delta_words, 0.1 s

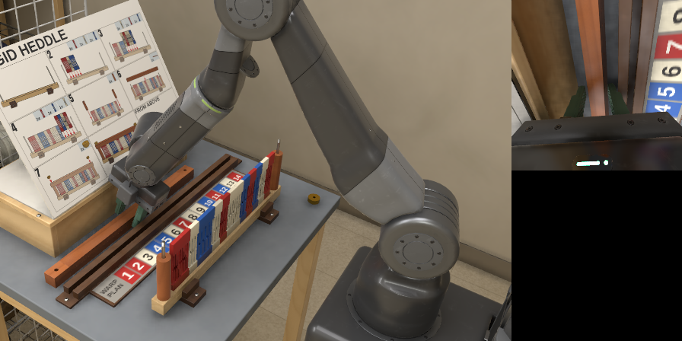R -189 775 905, -27 95 16, 82 31 -48, 35. Base. Camera 801, 5 58 81, 100 -9 0

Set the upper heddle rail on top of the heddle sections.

R down 3 B500500500
